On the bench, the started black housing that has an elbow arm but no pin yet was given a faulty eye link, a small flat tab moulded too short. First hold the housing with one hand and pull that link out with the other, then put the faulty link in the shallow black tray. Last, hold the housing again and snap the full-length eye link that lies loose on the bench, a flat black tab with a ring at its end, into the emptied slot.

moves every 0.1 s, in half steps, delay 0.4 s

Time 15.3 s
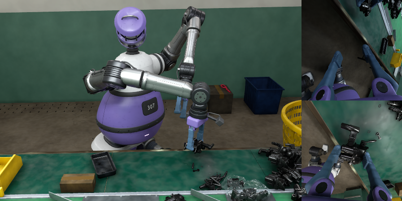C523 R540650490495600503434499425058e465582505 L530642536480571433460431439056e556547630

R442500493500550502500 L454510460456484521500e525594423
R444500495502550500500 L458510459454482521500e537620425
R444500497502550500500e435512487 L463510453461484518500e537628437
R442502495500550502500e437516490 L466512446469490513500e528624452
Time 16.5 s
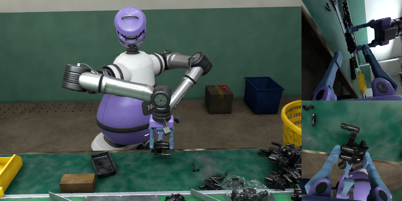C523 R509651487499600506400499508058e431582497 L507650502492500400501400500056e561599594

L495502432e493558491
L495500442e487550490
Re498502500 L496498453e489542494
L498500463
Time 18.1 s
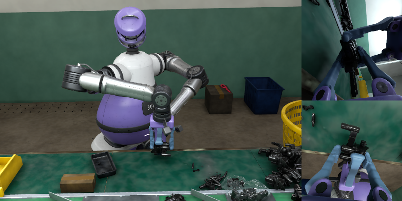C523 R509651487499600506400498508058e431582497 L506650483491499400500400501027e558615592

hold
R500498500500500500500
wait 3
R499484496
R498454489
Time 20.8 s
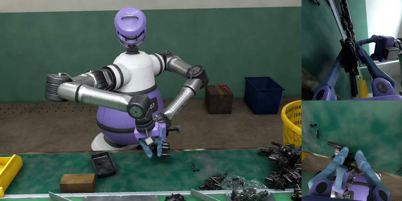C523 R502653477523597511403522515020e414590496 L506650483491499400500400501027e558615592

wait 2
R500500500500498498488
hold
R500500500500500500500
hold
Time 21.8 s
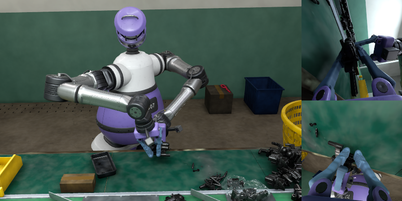C523 R502653477524597511404522514011e413591496 L505650483491499400500400501028e558615592

R498498500
R498496500
R498492500
R500490500
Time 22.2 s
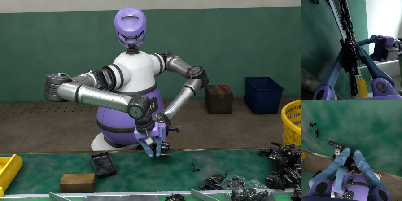C523 R502653477524596511404522514011e413591496 L505650483491499400500400501027e558615592

R500488500
R500484500
R498480498
R499468494
R498456488
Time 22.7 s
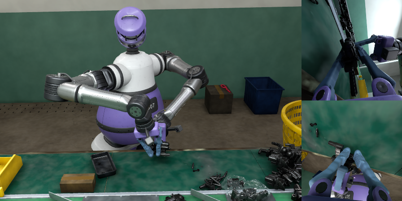C523 R502652477524597511403522514011e413591496 L505649483491498400500400502027e558615592

R500462488
hold
hold
R500500500
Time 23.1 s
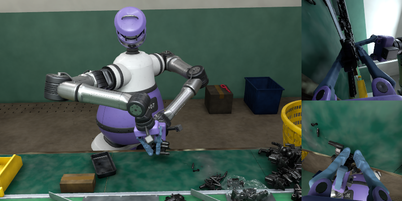C523 R502650477523597511403521514011e414590497 L505648483491496400501400504028e558615592

hold
R500500500500500500514 L500500500
hold
hold
hold
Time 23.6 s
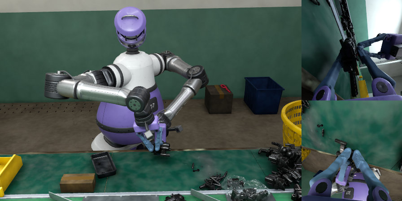C523 R502645475524597511404522514006e414589497 L506650483492499400500400501028e558615592

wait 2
R500506502490502515495
R499512504479504529500
R501512504476506535500e551478498
R499512504476506533500e553484498
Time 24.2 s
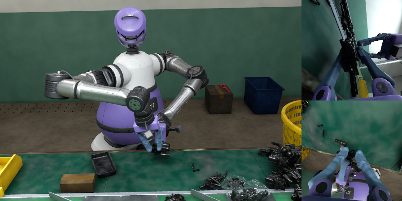C523 R502645475524597511404522514020e414589497 L506650483491499400500400501028e558615592

R499514504482504525500e542488501
R499512504489502516500
R499512504494502509500
R499512504
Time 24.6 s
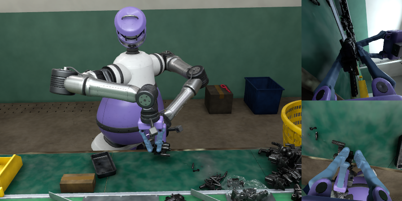C523 R502647476507600498401507515015e421585497 L506650483492499400500400501028e558615592

hold
hold
hold
R502500500500500500497
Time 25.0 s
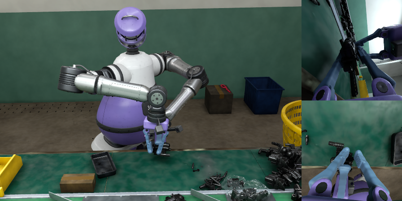C523 R502650477493599488402495518015e428583497 L506650483491499400500400501028e558615592

hold
R502502500
R502502502
R502500502500500500496
hold
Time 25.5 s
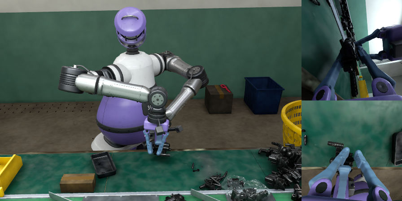C523 R502651477492599488402495518015e428583497 L506650483492499400500400501028e558615592

hold
hold
R500500500
hold
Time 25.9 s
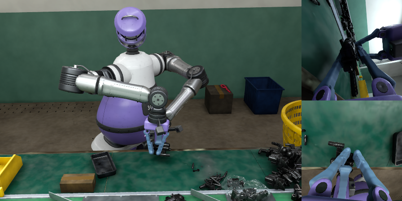C523 R502651477492599488402495518009e428583497 L506650483492499400500400501028e558615592

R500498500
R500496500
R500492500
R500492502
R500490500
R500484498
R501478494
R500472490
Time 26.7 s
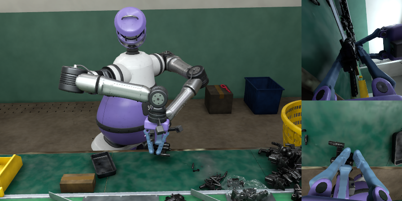C523 R502650477492599488402495518009e428583497 L506650483491499400500400501028e558615592

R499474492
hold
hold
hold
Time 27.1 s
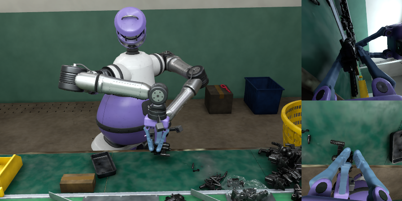C523 R502647477492599488402495518009e428582497 L506650483491499400500400501028e558615592

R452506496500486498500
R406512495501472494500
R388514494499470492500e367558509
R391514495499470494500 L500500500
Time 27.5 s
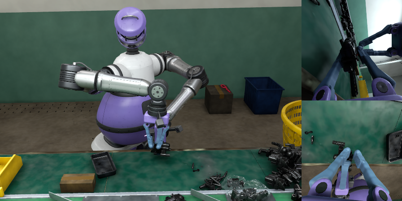C523 R502644476492599488402495518010e428581498 L506650483491499400500400501028e558615592

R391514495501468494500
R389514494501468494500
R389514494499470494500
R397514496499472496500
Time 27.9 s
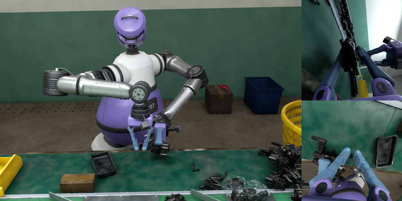C523 R486646475498599487400499502009e408589499 L506650483491499400500400501028e558615592

R438510498500482498500
R480504499
L502500500
hold
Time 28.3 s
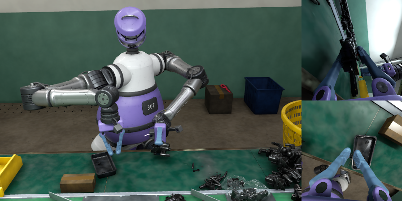C523 R462649473507599487403504478009e383606507 L506650483491499400500400501028e558615592

R500504498
R500522498 L500500500
R500542498
R500548500
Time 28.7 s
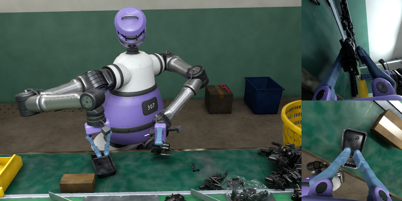C523 R454650473509599488405505470009e377612512 L506650483491499400500400501028e558615592

R500540500
R498528500
R498520500
R500510500
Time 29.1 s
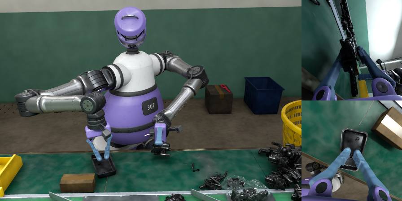C523 R454655473509599488405505470009e377613512 L506650483491499400500400501028e558615592

R502502500500500500508
R500500500
hold
hold
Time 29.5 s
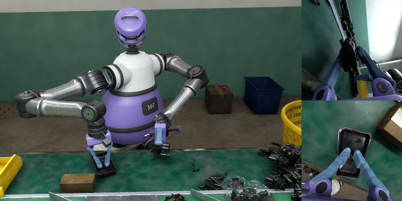C523 R453662473509599488405505470009e376614513 L506650483491499400500400501028e558615592

hold
hold
hold
hold
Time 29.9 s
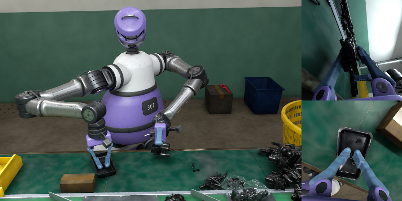C523 R453662473509599488405505470009e376614513 L506650483491499400500400501028e558615592

R502464498
R504430499500500500518
R520426499
R541440497
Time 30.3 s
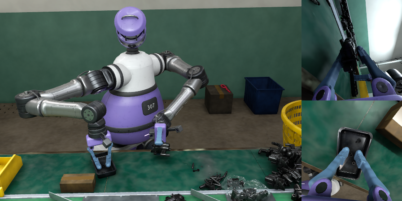C523 R453662473509599488405505470017e376614513 L506650483491499400500400501028e558615592

R568456493500500502500
R590468492
R601474490498500502500
R603478490e591438466
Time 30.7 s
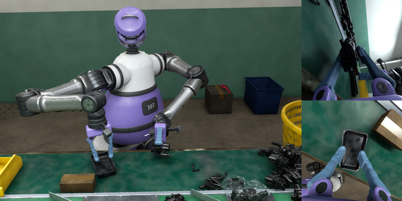C523 R455651472509599488405505470035e378611511 L506650483492499400500400501028e558615592

R603482490498502500500
R601486490498502500500
R601494490498500502500
R603500490
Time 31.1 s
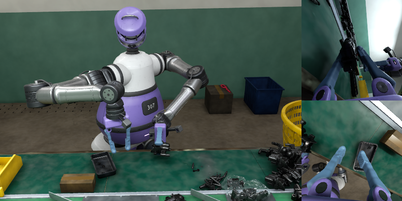C523 R474642471507599488405503470035e394598502 L506650483492499400500400501028e558615592

R603508490
R601516488498500500500
R603522488
R599526490498502502500
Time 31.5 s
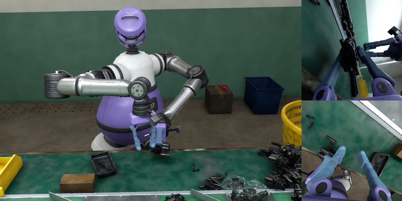C523 R497639469506599487404502471035e416588497 L506650483492499400500400501028e558615592

R589532490e597510514
R577540490
R560552492
R546556493
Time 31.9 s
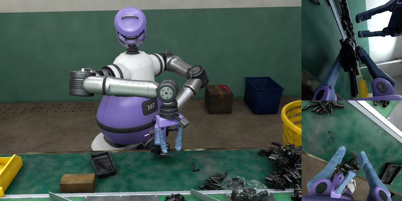C523 R520642467505599486404501471035e440587496 L506650483492499400500400501028e558615592

R523536496
R507512497
hold
hold
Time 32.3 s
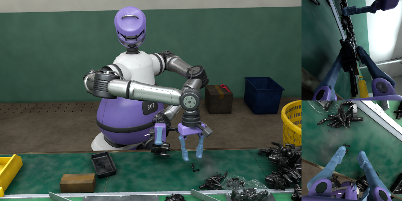C523 R537651466504599486404500472035e459591499 L506650483492499400500400501028e558615592

hold
hold
hold
R498498500
hold
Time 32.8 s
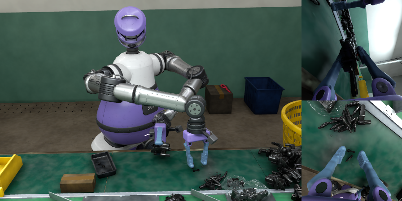C523 R540656465504599485404500472035e463594500 L506650483491499400500400501028e558615592

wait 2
R500518498500502500500
R500534498500506500500
R500532500
R502522500
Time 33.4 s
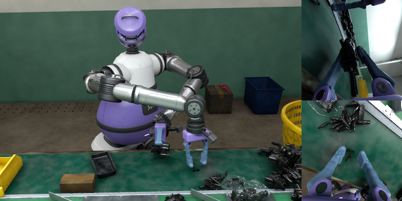C523 R540656465504599485404500472035e462594499 L506650483491499400500400501028e558615592

R500516500
R500512500
R500506500
hold
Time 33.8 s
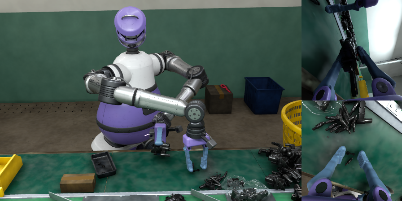C523 R540661465504599485403500474035e463596499 L506650483491499400500400501028e558615592

R500506500500500500497
hold
R502506500500500500496
hold
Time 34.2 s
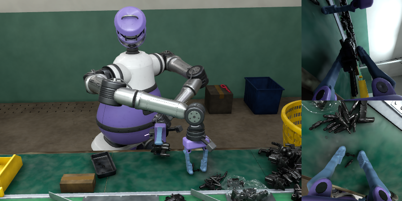C523 R540663465504599485403500474035e463598499 L506650483491499400500400501028e558615592

R502504500500500500503
hold
hold
R504502503
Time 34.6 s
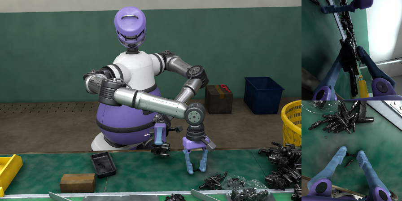C523 R540663465504599485403500475030e463598499 L506650483491499400500400501028e558615592

R506500503
R506502503
R504504501
R502506500
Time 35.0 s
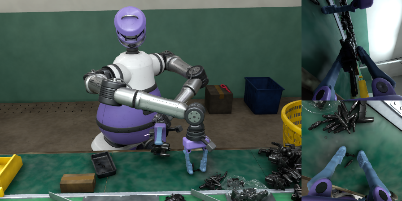C523 R540663465504599485403500475033e463597499 L506650483491499400500400501028e558615592

hold
R502506500500500500493
hold
hold
hold
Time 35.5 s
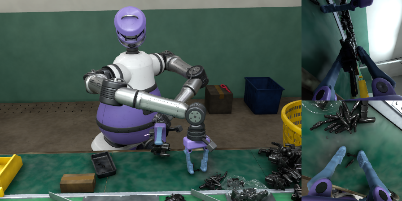C523 R541663465504599485403500475033e464598499 L506650483491499400500400501028e558615592

R500504500500500500497
hold
R500504500500502500495
hold
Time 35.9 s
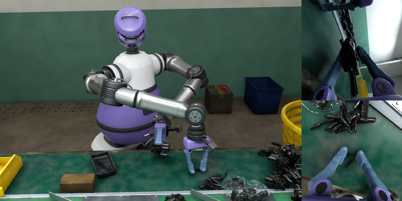C523 R541663465504599485403500475026e464598499 L506650483491499400500400501028e558615592

R500504500500500500500
R500504498500498500492
hold
R498504500500500500500
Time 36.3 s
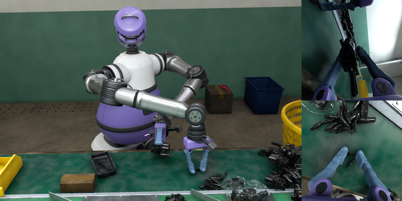C523 R541663465504599485403500475024e464598499 L506650483491499400500400501028e558615592

hold
hold
hold
hold
R500496500
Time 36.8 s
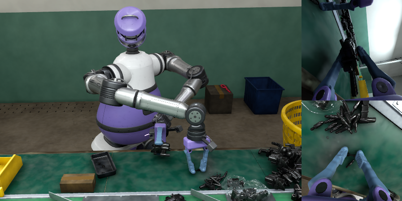C523 R541663465504599485403500475023e463598499 L506650483491499400500400501028e558615592

R500488500
R500472498
R498464500
R500476500
R500494500
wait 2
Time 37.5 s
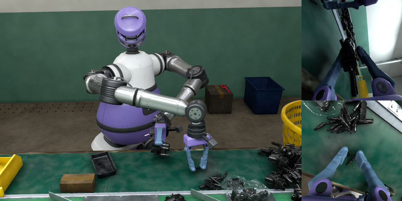C523 R541659465504599485403500475023e463596499 L506650483491499400500400501028e558615592

R481470503500506500500
R464440508498512500500
R456430511498514500500
R451442512500514502500
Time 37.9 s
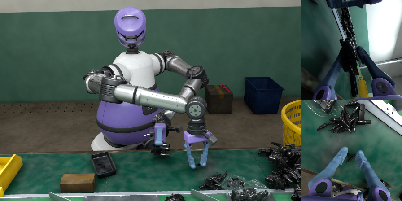C523 R541657465504599485403500475023e463595500 L506650483491499400500400501028e558615592

R437460516500518502500
R422476520498522502500e426470496
R411490522498524502500
R405500523497526504500
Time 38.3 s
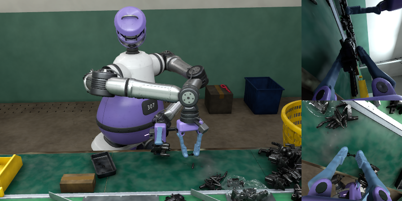C523 R533645467503598483401500483023e456589499 L506650483491499400500400501028e558615592

R405506523497526504500
R417508525500524502500
R447518524500514502500
R478528521
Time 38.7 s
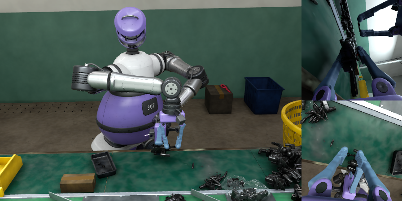C523 R515641471500598480400500500023e439583497 L506650483491499400500400501028e558615592

R496526513
R501520506 L500500500
hold
R500504502
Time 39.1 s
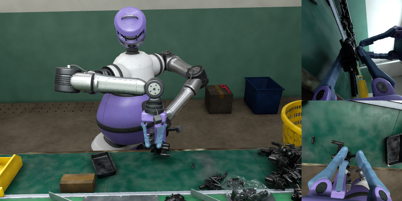C523 R500644476496598479401499514023e424584497 L506650483491499400500400501028e558615592

hold
hold
hold
hold
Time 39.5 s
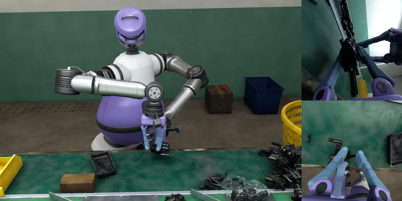C523 R500647478495598479401498514023e423585497 L506650483491499400500400501028e558615592

R502500500
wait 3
R500502500
R502506500502500502500
R502508500
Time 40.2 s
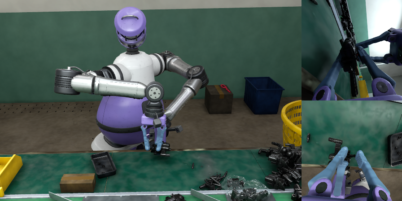C523 R500647478495598479401498514023e423585497 L506650483492499400500400501028e558615592

R500508500
R500510500
R500510500
hold
hold
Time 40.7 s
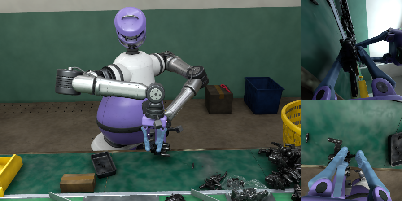C523 R501648478494598480401497514023e424585496 L506650483492499400500400501028e558615592

R498504502
R496502501
R498502500
R498502498
R500502498
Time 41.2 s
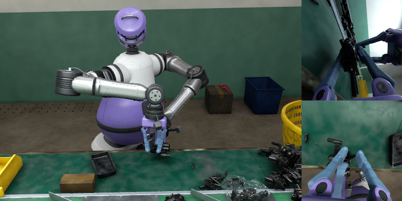C523 R500649478495598480401497514023e424586496 L506650483492499400500400500028e558615592

R500502498
R502502498
hold
R502502500
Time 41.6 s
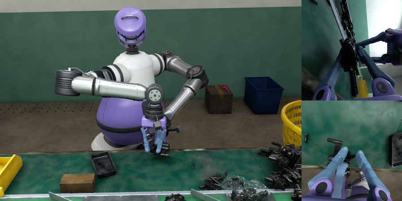C523 R500649478495598480401497514023e424586496 L506650483491499400500400501028e558615592

hold
R502502500
R502502500
hold
